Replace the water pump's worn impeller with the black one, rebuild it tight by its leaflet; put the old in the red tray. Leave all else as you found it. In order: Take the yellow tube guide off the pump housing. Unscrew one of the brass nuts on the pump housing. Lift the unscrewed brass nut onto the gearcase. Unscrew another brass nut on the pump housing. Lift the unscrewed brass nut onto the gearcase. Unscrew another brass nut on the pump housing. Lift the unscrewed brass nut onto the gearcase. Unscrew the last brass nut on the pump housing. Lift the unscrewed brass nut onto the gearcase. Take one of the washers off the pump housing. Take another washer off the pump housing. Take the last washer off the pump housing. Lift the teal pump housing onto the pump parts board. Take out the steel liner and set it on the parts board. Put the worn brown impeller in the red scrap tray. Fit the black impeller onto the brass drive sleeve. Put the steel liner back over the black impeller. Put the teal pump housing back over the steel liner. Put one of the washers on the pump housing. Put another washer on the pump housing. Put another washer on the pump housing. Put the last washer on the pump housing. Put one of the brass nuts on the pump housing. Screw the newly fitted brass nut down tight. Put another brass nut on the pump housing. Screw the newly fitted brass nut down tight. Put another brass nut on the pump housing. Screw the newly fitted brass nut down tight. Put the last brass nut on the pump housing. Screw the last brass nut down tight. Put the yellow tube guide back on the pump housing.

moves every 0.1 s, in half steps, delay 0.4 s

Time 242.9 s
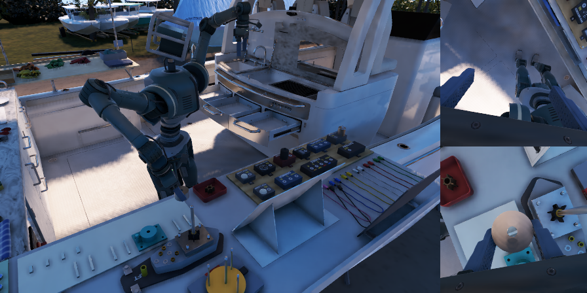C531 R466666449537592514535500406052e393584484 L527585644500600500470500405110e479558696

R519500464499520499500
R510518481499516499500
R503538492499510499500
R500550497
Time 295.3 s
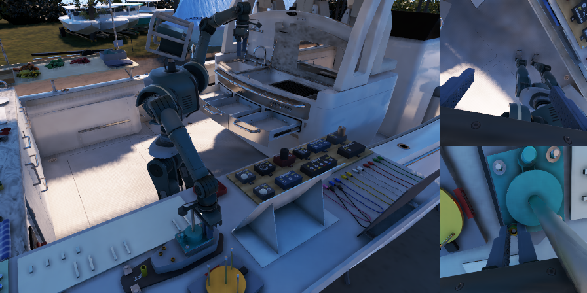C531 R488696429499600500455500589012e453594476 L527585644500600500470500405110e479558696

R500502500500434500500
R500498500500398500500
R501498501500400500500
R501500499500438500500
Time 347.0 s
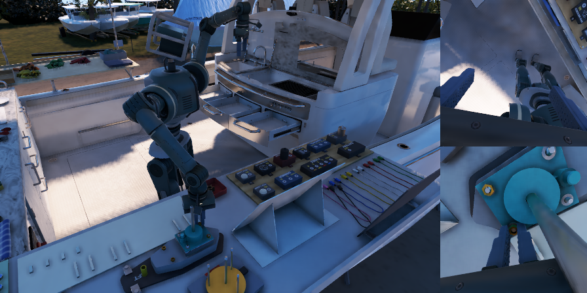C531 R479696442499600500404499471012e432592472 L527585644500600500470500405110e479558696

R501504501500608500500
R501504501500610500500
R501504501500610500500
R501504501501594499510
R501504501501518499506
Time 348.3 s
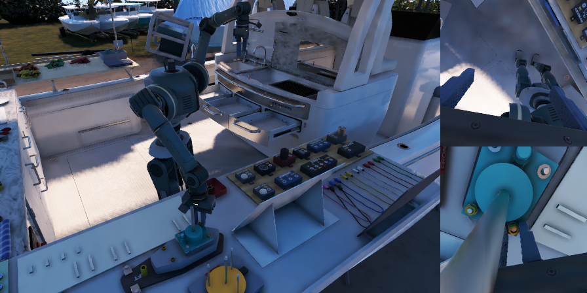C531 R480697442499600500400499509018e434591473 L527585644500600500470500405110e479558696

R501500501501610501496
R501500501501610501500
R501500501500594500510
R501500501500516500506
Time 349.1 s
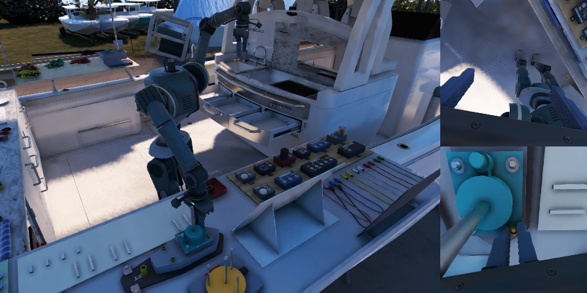C531 R480697442500600500434500575017e441586476 L527585644500600500470500405110e479558696

R499500499499406501491
R500500500500484500500
R501500501500566500500
R501500501500602500500
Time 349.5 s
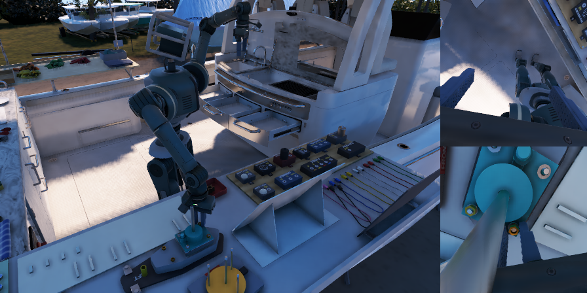C531 R480697442500600501400500510018e434591473 L527585644500600500470500405110e479558696

R501500501500610500496
R501500501500610500500
R501500501500594500510
R501500501500516500506
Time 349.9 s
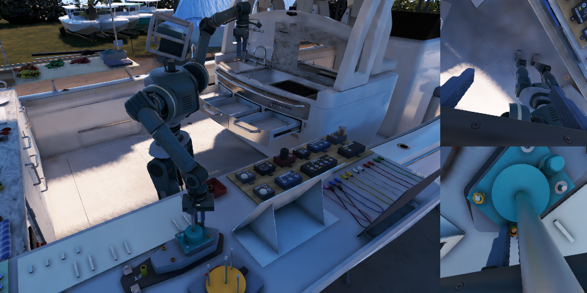C531 R479697442499600500401499516012e436589474 L527585644500600500470500405110e479558696

R500500500500434500500
R499500499500396500500
R499500499500390500500
R500500500500390500500
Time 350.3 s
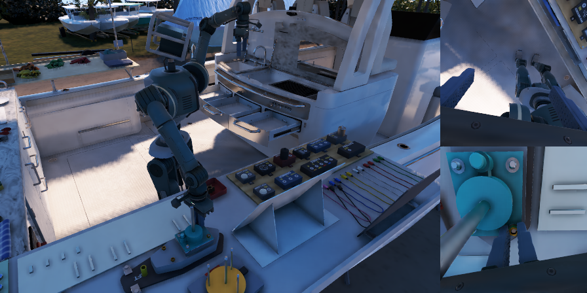C531 R480697442499600500435500576020e441586476 L527585644500600500470500405110e479558696

R500500500500406500491
R500500500500484500500
R501500499500566500500
R501500499500604500500
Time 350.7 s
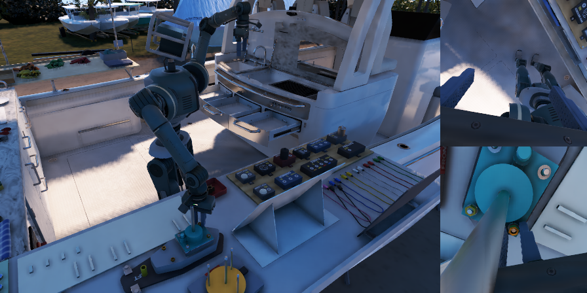C531 R480697442499600501400499509018e434591473 L527585644500600500470500405110e479558696

R501500499500610500496
R500500500499610501500
R500500500499594501510
R500500500500516500506
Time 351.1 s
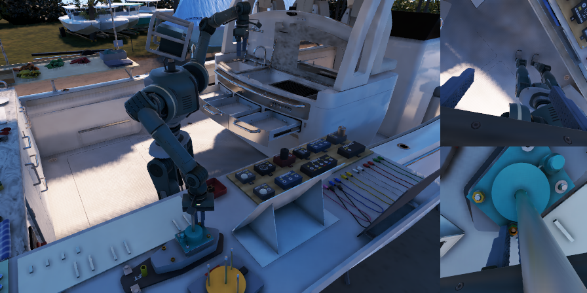C531 R479697443499600501401499515012e436589473 L527585644500600500470500405110e479558696

R500500500500434500500
R500500500500396500500
R500500500500390500500
R500500500500390500500
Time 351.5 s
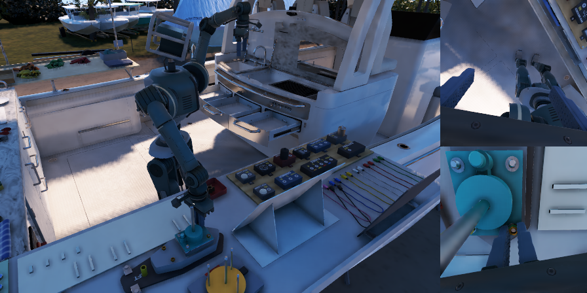C531 R479697442499600500434500576012e441586476 L527585644500600500470500405110e479558696

R499500499500406500491
R500500497500484500500
R501500499500566500500
R501500499500604500500
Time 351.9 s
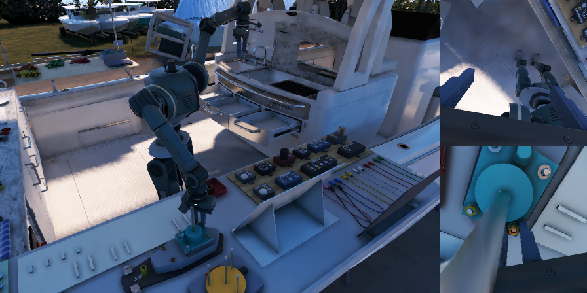C531 R480697443499600500400499509018e434591473 L527585644500600500470500405110e479558696

R501500499500612500494
R500500500499612501500
R500500500499594501510
R500500500500516500504
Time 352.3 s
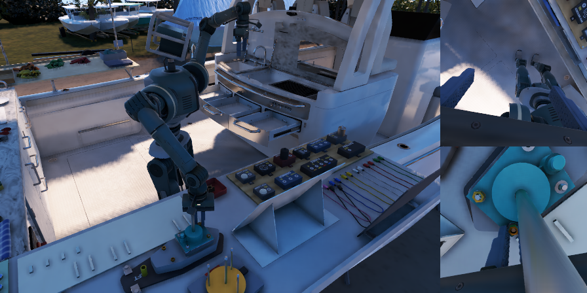C531 R479697443499600501401499515014e436590473 L527585644500600500470500405110e479558696

R500500500500434500500
R499500499500398500500
R499500499500390500500
R500500500500390500500
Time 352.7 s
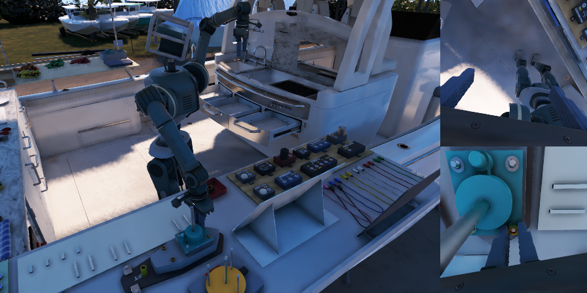C531 R480697442499600500434499575020e441586476 L527585644500600500470500405110e479558696

R500500500500406500491
R500500500499484499500
R500500500499566499500
R500500500500602500500
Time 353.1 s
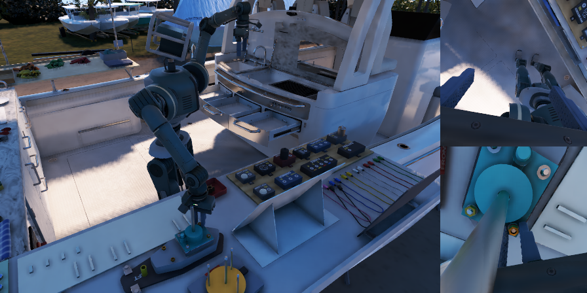C531 R480697442499600501400499509018e433591472 L527585644500600500470500405110e479558696

R500500500501610501494
R500500500501610501500
R500502500500594500510
R500500500500516500504
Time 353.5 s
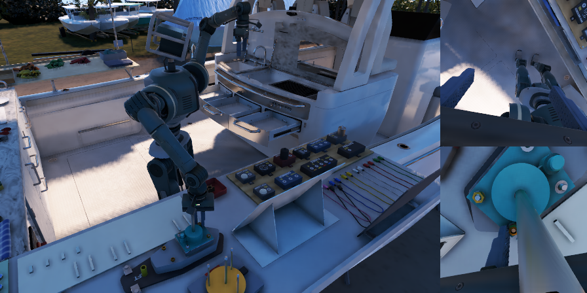C531 R479697442500600500401500515014e436589473 L527585644500600500470500405110e479558696

R500500500500434500500
R500500500500398500500
R499500499499390501500
R500500497499390501500
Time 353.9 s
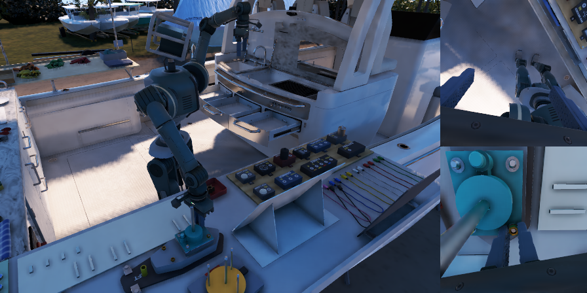C531 R479697442500600500434500575021e441587476 L527585644500600500470500405110e479558696

R500500500500406500491
R500500500500484500500
R500500500500566500500
R501500501500604500500
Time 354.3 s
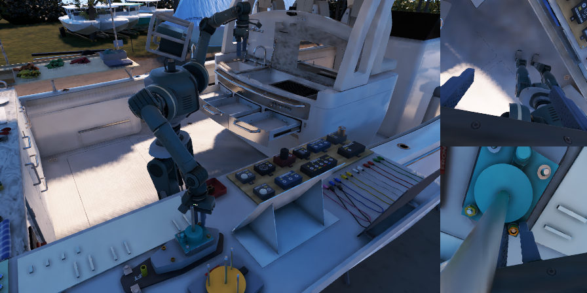C531 R479697442499600500400499509018e434591472 L527585644500600500470500405110e479558696

R501500501500610500496
R501500501500610500500
R501500501500602500500
R501500501500562500500
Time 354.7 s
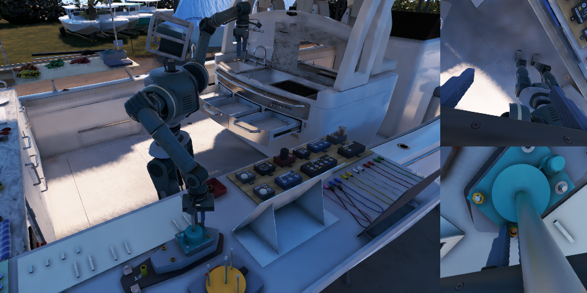C531 R479697442499600500401499515013e436589473 L527585644500600500470500405110e479558696

R501500501500520500500
hold
hold
R501500501500452500510
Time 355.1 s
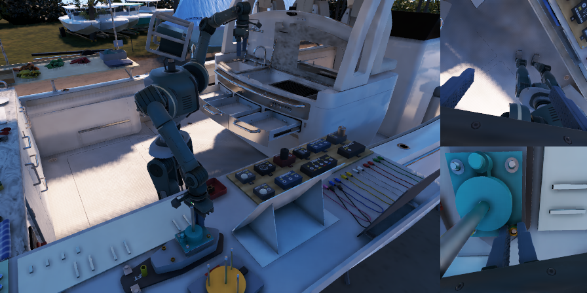C531 R479697442499600500440500580012e443586476 L527585644500600500470500405110e479558696

R501500501500406500506
R499500499500390500500
R497500497500390500500
R499500499500392500500
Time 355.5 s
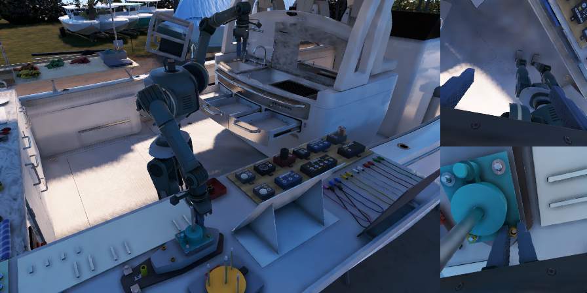C531 R479697442499600500439500580013e442586476 L527585644500600500470500405110e479558696

R500500500500406500491
R500500500500484500500
R497500500500566500500
R497500500500602500500
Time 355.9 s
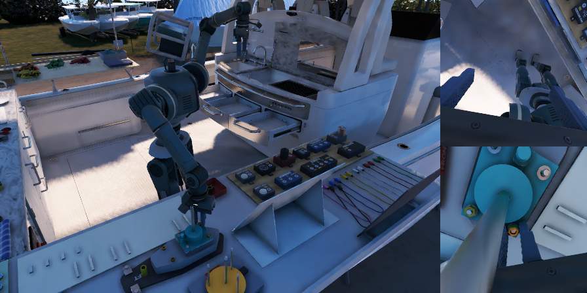C531 R479697442499600500400499509018e433591472 L527585644500600500470500405110e479558696

R499500501500612500496
R499500501501612501500
R499500501501594501510
R500500500500516500506
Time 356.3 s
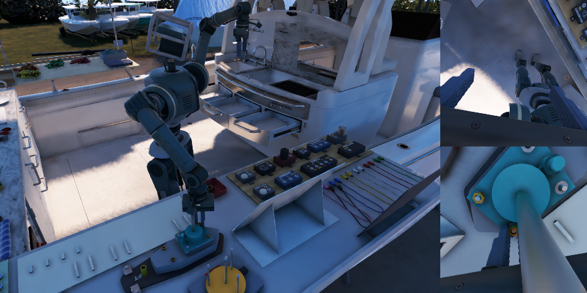C531 R479697442500600500401500515012e435589473 L527585644500600500470500405110e479558696

R500500500500434500500
R499500499500398500500
R499500499500390500500
R500498500500390500500
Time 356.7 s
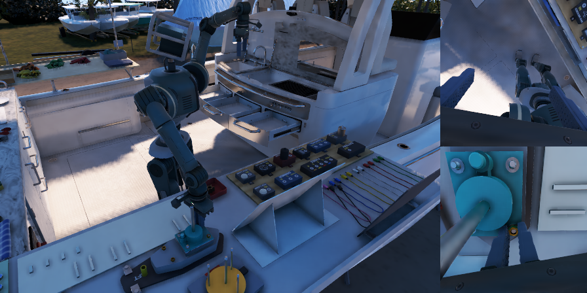C531 R479697442499600500434499575022e441587475 L527585644500600500470500405110e479558696

R501498499500406500491
R501500499499484499500
R499502501500566500500
R499502501500604500500
